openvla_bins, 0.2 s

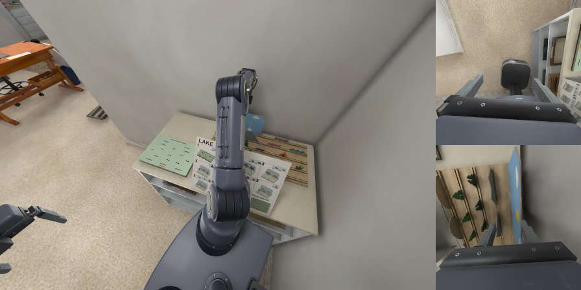R 147 -202 885, 2 59 81, 34 -76 55, 54. L -460 242 363, 0 62 78, 53 -66 53, 110. Base. Head -58 52. Camera 1589, 0 -62 -79

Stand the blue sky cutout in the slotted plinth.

130 130 144 129 128 128 125 128 128 128 128 128 128 255 128 128 128 128 128
